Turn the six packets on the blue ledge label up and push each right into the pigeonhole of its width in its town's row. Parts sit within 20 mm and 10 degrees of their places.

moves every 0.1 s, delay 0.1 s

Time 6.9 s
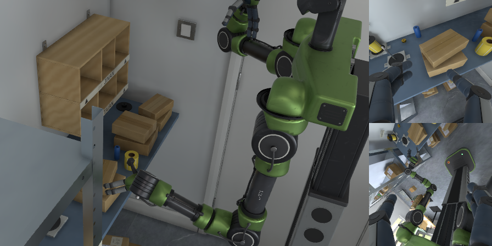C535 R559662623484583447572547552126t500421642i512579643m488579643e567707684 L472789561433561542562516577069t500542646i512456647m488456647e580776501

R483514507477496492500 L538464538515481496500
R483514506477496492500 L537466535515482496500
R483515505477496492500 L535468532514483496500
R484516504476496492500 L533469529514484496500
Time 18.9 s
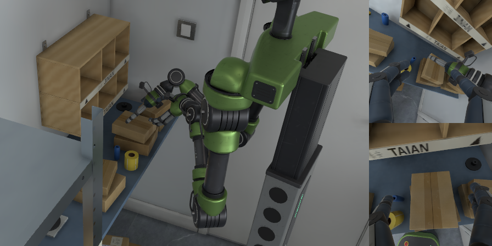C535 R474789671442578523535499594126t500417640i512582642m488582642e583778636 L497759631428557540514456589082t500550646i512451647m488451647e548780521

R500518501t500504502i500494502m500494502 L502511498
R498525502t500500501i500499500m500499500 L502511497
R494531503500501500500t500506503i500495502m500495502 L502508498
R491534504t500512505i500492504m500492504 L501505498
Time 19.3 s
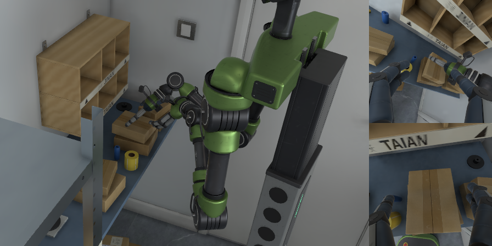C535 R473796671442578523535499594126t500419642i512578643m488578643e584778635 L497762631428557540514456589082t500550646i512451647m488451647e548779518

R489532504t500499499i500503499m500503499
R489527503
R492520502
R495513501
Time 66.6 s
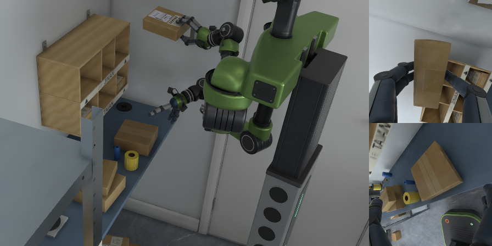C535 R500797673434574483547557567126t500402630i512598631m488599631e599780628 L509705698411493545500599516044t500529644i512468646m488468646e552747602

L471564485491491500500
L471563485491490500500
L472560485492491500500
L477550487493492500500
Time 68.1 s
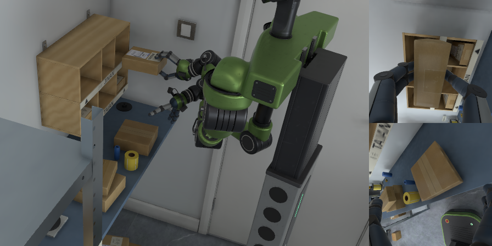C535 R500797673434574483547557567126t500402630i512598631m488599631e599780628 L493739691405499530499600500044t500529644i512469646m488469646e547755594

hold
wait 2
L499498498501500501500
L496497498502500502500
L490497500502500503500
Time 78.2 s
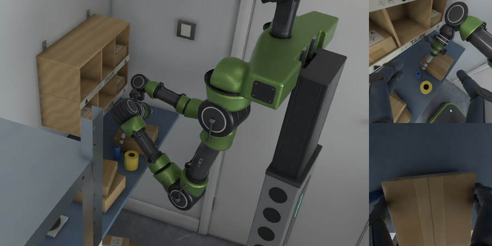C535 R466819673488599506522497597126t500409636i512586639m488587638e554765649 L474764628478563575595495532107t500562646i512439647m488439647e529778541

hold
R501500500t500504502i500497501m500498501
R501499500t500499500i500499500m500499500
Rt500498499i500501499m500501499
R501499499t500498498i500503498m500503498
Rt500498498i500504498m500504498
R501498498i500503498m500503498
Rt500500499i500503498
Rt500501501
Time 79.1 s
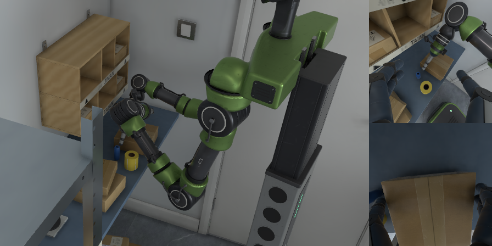C535 R466819673488599506522496597126t500406633i512590637m488591636e554766649 L474764628478563575595495532107t500562646i512439647m488439647e529778541

Rt500502501i500501499
hold
Ri500499500
hold
Rt500508506i500490507m500490507
Rt500511508i500488508m500486509
Rt500511508i500488508m500486509
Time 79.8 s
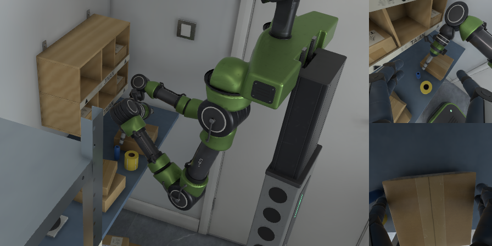C535 R466819673488599506522496597126t500411637i512587639m488588638e554766649 L474764628478563575595495532107t500562646i512439647m488439647e529778541

Rt500505502i500497501m500495502
Rt500517507i500488505m500486506
Rt500529510i500479507m500477508
Rt500533511i500475509m500473510
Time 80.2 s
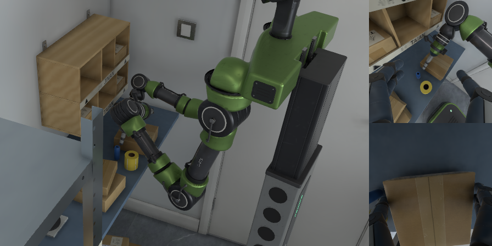C535 R466818673488599506522496597126t500413638i512585640m488586639e554765649 L474764628478563575595495532107t500562646i512439647m488439647e529778541

Rt500533511i500474509m500472510
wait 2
R502499500500500502500
R503497499501500504500
R505493499501500507500
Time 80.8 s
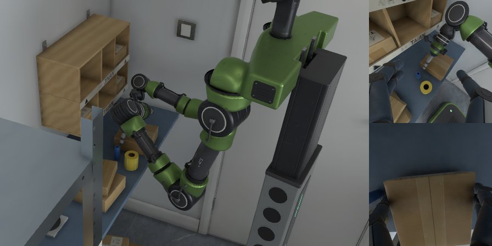C535 R466818673486599507522497597126t500414638i512585640m488586639e555766648 L474764628478563575595495532107t500562646i512439647m488439647e529778541

R508488498502500511500
R512483498503500516500
R515480497504500520500
R518479496505500523500
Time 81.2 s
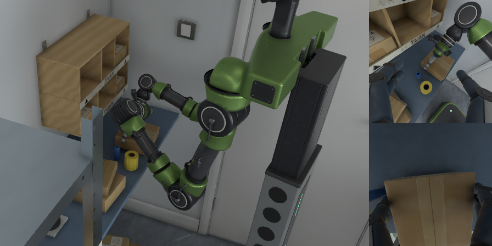C535 R468814672471595510523497597126t500414638i512585640m488586639e565772645 L474764628478563575595495532107t500562646i512439647m488439647e529778541

R520479495505500524500
R521479495505500525500
R523480495505500525500
R524482495505500525500
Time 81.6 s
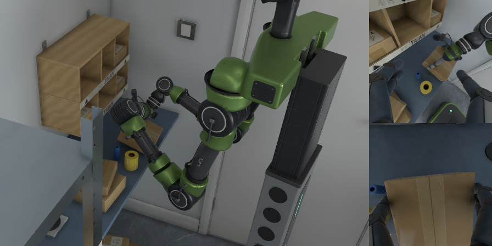C535 R474807671447583516524497597126t500414638i512585640m488586639e581778637 L474764628478563575595495532107t500562646i512439647m488439647e529778541

R526484494505500525500
R527485494505500526500
R527486494505500525500
R526486494505500524500
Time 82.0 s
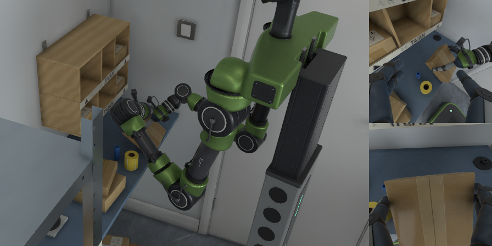C535 R482802669426564520524498597126t500414638i512585640m488586639e598780628 L474764628478563575595495532107t500562646i512439647m488439647e529778542

R524486495505501522500
R519487496504501517500
R514489497503501512500
R508492498502500507500
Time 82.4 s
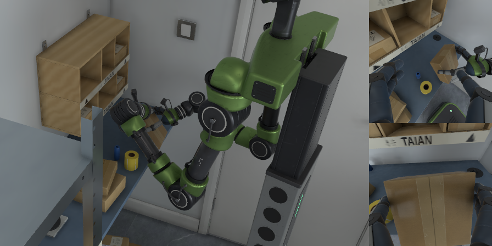C535 R488798668415547523525498597126t500414638i512585640m488586639e609779620 L474764628478563575595495532107t500562646i512439647m488439647e529778542

Rt500531510m500471510
R502496499
R502497499
hold
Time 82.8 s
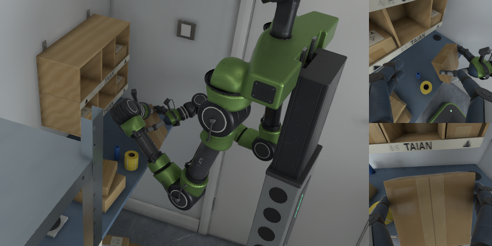C535 R489797667413544524525498597126t500414638i512585640m488586639e610779619 L474764628478563575595495532107t500562646i512439647m488439647e529778542

hold
R501495499 L500500498501501497500
R501490499 L499501497502502493500
R500483498501499501500 L496502495504503488500
R499477496503497501500 L495503493505504485500
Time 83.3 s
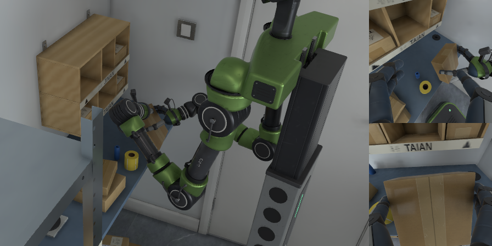C535 R489795667413544524525498597126t500414638i512585640m488586639e610779619 L474764628482563576595491531107t500562646i512439647m488439647e528777542

R498475493506493503500 L495503493505504485500
R496476489510490504500 L496502494504504487500
R495481486513487505500
R494485483515484506500 L500500498502501496500
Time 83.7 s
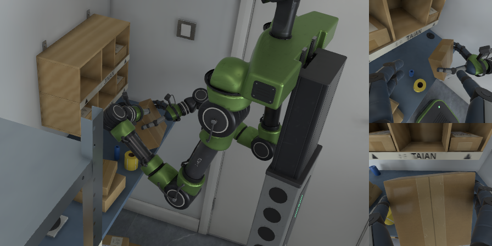C535 R487788665410539520518491598126t500414638i512585640m488586639e609779620 L472765626495561579593474526107t500562646i512439647m488439647e525777542

R494488482517483506500
R493489482517482507500 L501499499
R493489482517482507500
R492489482517482507500
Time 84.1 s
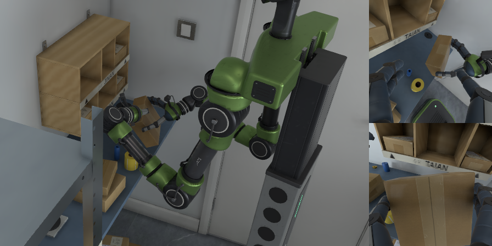C535 R485784659405530509501473596126t500414638i512585640m488586639e606780622 L472765626497560580593472525107t500562646i512439647m488439647e525777542

R492489481517482507500
R492489481518482507500
R492489482518482506500
R493489482518482506500
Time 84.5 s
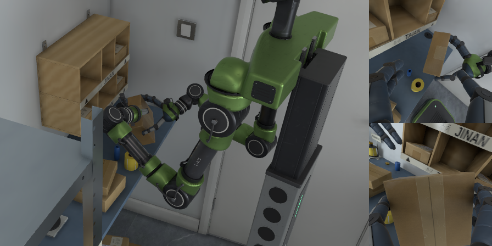C535 R481781653403523495484454587126t500414638i512585640m488586640e602780625 L472765626497560580593472525107t500562646i512439647m488439647e525777542

R492489482517482507500
R492489482517483507500
R492489483516484507500
R494490484515485506500
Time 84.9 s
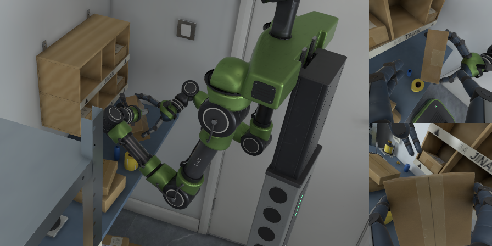C535 R478777647404519480472436572126t500414638i512585640m488585640e597780628 L472765626497560580593472525107t500562646i512439647m488439647e525777542

R495492487513487505500
R497494490510491503500
R498495494506494502500
R500496497
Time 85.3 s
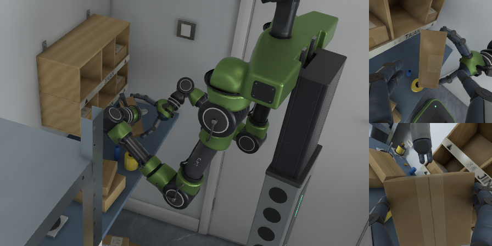C535 R476775643407518469467426558126t500414638i512585640m488585640e594780630 L472765626497560580593472525107t500562646i512439647m488439647e525777542

hold
hold
hold
hold
L501504505500501500500t500496500i500503500m500503500
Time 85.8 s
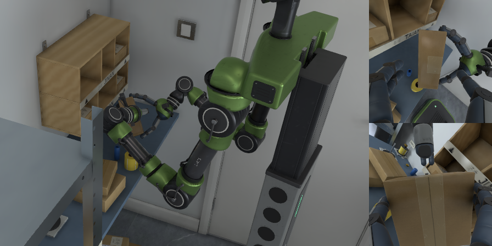C535 R476775643407518468466425557126t500414638i512585640m488585640e593780630 L472765626497560580593472525107t500562646i512439647m488439647e525777542

L501509512500501499500t500488500i500511500m500511500
L500517524499501499500i500511500m500511500
L500524533499501499500t500489500i500511500m500511500
L500526535t500489500i500511500m500511500
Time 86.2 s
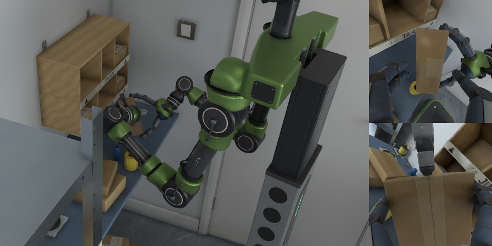C535 R476775643407518468466425557126t500414638i512585640m488585640e593780630 L472770633499561579593471524084t500550646i512450647m488450647e524776544

L500525533t500488500i500511500m500512500
R501499500501500501500 L500518523t500488500i500511500m500512500
L501510513t500488500i500512500m500512500
L501504505500500500500t500489500i500512500m500512500
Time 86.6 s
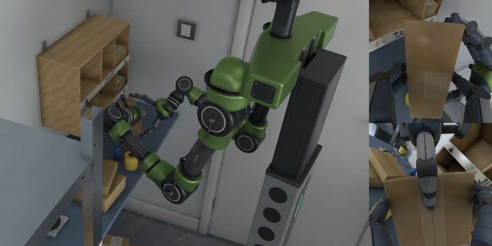C535 R476775643407518468466425557126t500414638i512584640m488585640e593780630 L472777641499561579593471524058t500536646i512462647m488462647e523776546

Lt500499500i500501500m500501500
R501498498 Lt500488497i500509498m500509498
Lt500476493i500518496m500518496
Lt500468488i500526493m500526493
Lt500469489
Lt500469489i500527493m500527493
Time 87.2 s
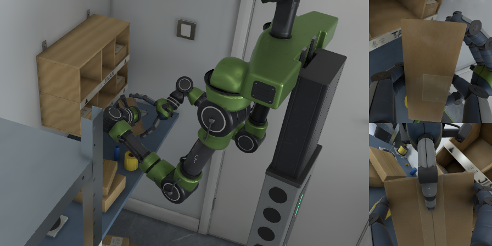C535 R476775643407518468466425557126t500414638i512584640m488585640e594780630 L472777642499561579593471524054t500533645i512463647m488463646e523776546

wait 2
R501498499500500500500t500516507i500488505m500487506
R502498499t500499500i500500501m500500501
R503498500t500499499i500502499m500501499
R505498500t500498498i500503498m500502498
R512497504t500497498i500504497m500504497 L501498500500500502500
R520494508500501500500t500490494i500511492m500512492 L501497499499500503500
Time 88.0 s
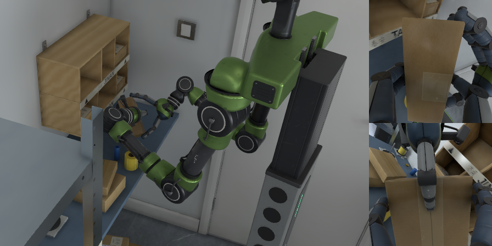C535 R477775643407518468466425557126t500410635i512587639m488587639e594780630 L472778642499562579593471524054t500533645i512463647m488463646e523776547

R528487518498504500500t500489494i500512493m500512493 L502495499497499507500
R531480527496508500500t500493496i500509494m500509494 L503495498495499511500
R529473537494513501500t500498498 L503494498492498516500
R524468545491516501500i500501499 L503492498490498519500
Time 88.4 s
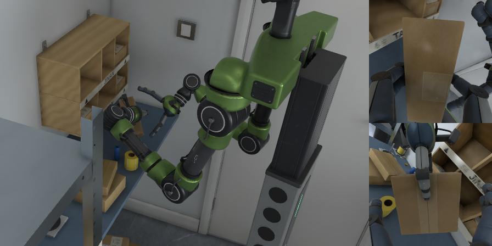C535 R486770649405517473469427561126t500400630i512598631m488599631e598780628 L472777642493564576594480526054t500533645i512463647m488463646e524776547

R518465549489519501500 L504491498489497521500
R514465550487520501500 L504490498489497522500
R512467547485520502500t500499499 L504488498489497523500
R511469544483519502500 L505487498489497523500
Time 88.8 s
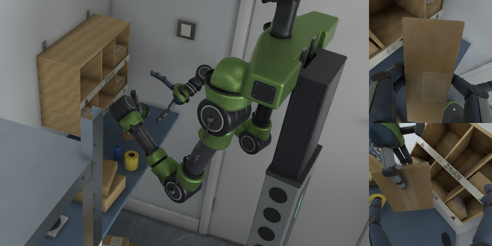C535 R492759665401514491484435574126t500401630i512599631m488599630e598780629 L472775641475569567595506530054t500533645i512463647m488463646e527776548

R510472540481517502500 L505486498489497523500
R508475536480516502500 L505485498490497523500
R506479530479514502500 L505484498490498523500
R504482525478512501500 L505484499490498523500
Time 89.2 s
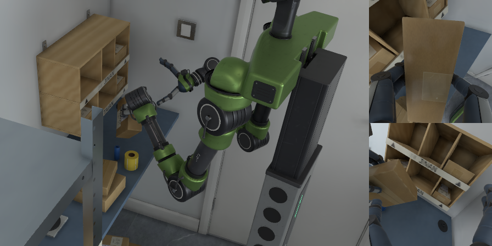C535 R495751679401511507501452588126t500401630i512599631m488599630e596780632 L473771641455568558589534530054t500534645i512463647m488463646e530776550

R502485520477510500500 L505484499489497523500
R501487516476508499500 L505485499489497524500
R499489511476506499500 L505485499490497524500
R498491506475505498500 L505486499490498524500
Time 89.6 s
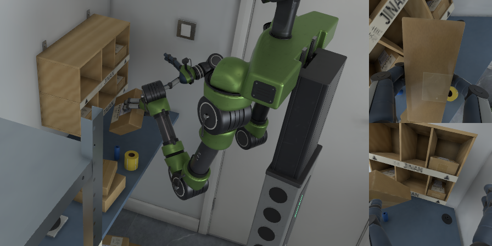C535 R495746686402514515512477597126t500401630i512599631m488599630e594779635 L474767641436559549576560527054t500534645i512463647m488463646e533777552

R497492502475503497500 L504486499490498523500
R495493499475501496500 L504486499490497523500
R494493496476500495500 L504487499490497524500
R493494493476499494500 L504488500490497524500
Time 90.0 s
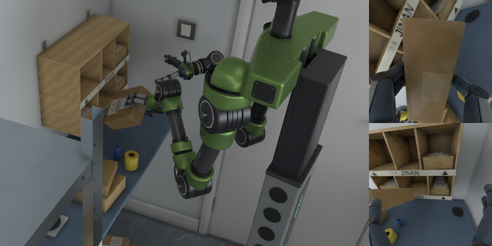C535 R494744688403521513514505599126t500401630i512599631m488599630e592779638 L474762641421545541557580521054t500534645i512463647m488463646e537777553

R492494491476498493500 L503489500490497524500
R491494489476497493500 L502489499490497524500
R490494487476496492500 L502490499490497524500
R489493486477495491500 L502491499490498524500
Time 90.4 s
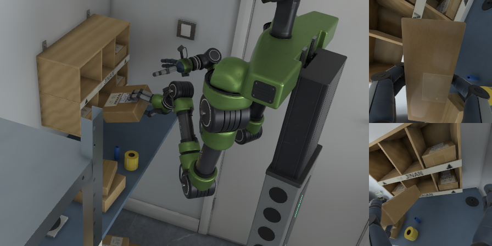C535 R491742685405531504514531594126t500401630i512599631m488599630e589778642 L475759641410527534532594513054t500534645i512463647m488463646e540777552

R489492485477495490500 L501492499491498523500
R489492484478495489500 L501493499492498520500
R488492483478494488500 L501495498493498516500
R488491483479493488500 L501496498495499512500
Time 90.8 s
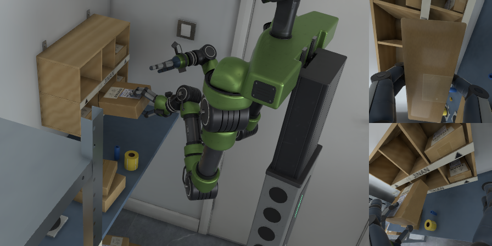C535 R487741680409540489513553584126t500401630i512599631m488599630e584777646 L475756641405507530508600503054t500534645i512463647m488463646e542778550

R488491483480493488500
R489491484482494489500
R491492487486495490500 L501498499500500502500
R494494490490496493500
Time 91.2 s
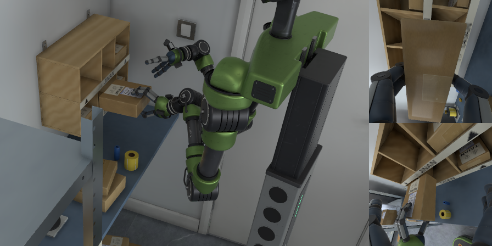C535 R483738675416547472515569571126t500401630i512599631m488599630e579774651 L475756641404501530501600500054t500534645i512463647m488463646e543778549

R497496493494498496500
R499498496
hold
hold
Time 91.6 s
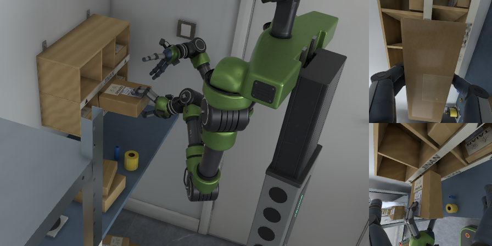C535 R482737673419549467517573566126t500401630i512599631m488599630e577774652 L475756641404500530500600500054t500534645i512463647m488463646e543778549

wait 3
R500499498 L500498498
hold
hold
R501499498t500509507i500491506m500491506 L499493493501499502500
Rt500513509i500487508m500487508 L497486486
Ri500488508m500488508 L493475476501500503500
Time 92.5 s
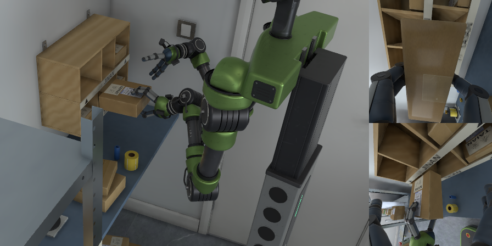C535 R482737673419549467517573566126t500405633i512595634m488595633e577774652 L474755640404500529500600500054t500534645i512463646m488463646e543778549

Rt500508505i500491506m500490506 L490466468502500504500
Rt500512508i500487508m500487508 L487461462502500505500
Rt500511507i500487508m500488508 L484459462502499505500
Rt500512505i500487505m500489505 L483466470
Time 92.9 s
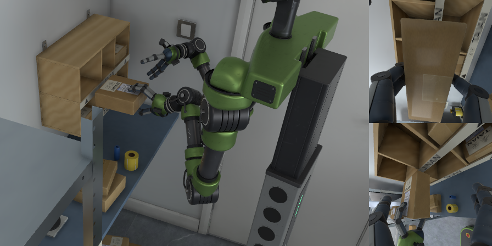C535 R482737673419549467517573566126t500419642i512581643m488581642e577774652 L470744630405496529496600502054t500534645i512463646m488463646e542779545

Rt500514502i500488503m500488503 L481475480501499503500
Ri500489501m500488501 L477485491
Rt500511500i500488500m500488500 L472492500
Rt500511500i500489500m500489500 L465497506
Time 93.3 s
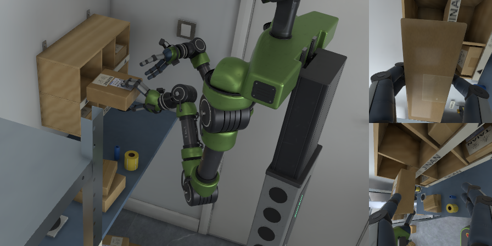C535 R482737673419549467517573566114t500434646i512565647m488566647e577774652 L463737625404494529494600502054t500534645i512463646m488463646e540778547

Rt500511500i500489500m500489500 L459499510
Rt500511500i500489500m500488500 L454501511
Rt500511500i500489500m500488500 L452501512
Rt500502500i500499500m500498500 L457502511
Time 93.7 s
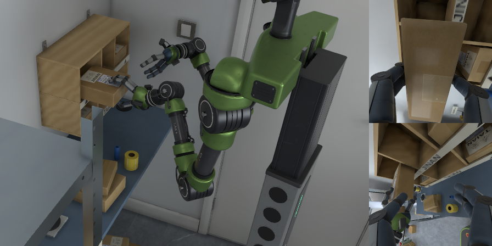C535 R482737673419549467517573566087t500448646i512551647m488552647e577774652 L450737629404493528494600503054t500534645i512463646m488463646e534776553

Rt500513499i500490500m500490500 L465504509
Rt500500499i500500499m500499500 L476504505
Rt500513499i500490499m500489499 L486504502
Rt500498500i500499500m500500499
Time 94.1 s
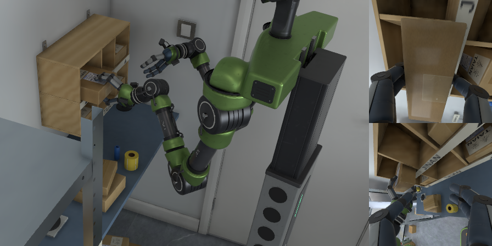C535 R482737673419549467517573566072t500455645i512545647m488545647e577774651 L438739632404493528494600503054t500534645i512463646m488463646e530775556

Rm500501500
Ri500502500
hold
L500499499
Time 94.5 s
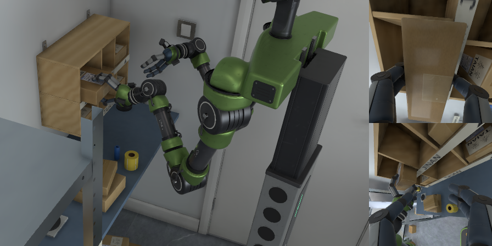C535 R482737673419549467517573566073t500454645i512544646m488545647e577774651 L437739632404493528494600502054t500534645i512463646m488463646e530775556

hold
L501499499t500484497i500514498m500514498
Lt500501500i500501500m500501500
L503499498t500501500i500499500m500499500
L504500498501500499500t500502500i500497500m500497500
L510500496500500498500t500502500i500496500m500496500
L520499494499501496500t500508500i500492500m500492500
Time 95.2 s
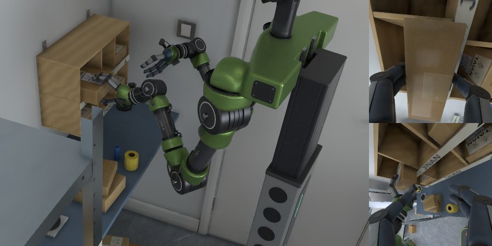C535 R482737673419549467517573566073t500454645i512544646m488545647e577774651 L438739632404494528494600503060t500537645i512461647m488460647e530775556

L533498490498501493500t500511500i500492500m500492500
L545497487497501490500
L548500486497501489500m500498500
L545505488497501489500i500499500
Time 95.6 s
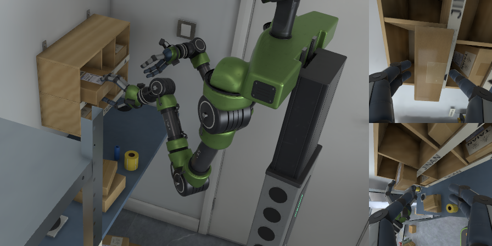C535 R482737673419549467517573566073t500454645i512544646m488545647e577774651 L451739629405503530504600500078t500548645i512453647m488453647e534776554

L532512491497500489500t500500501
L516517496497500491500
L496517502498500493500
L478514506498500495500
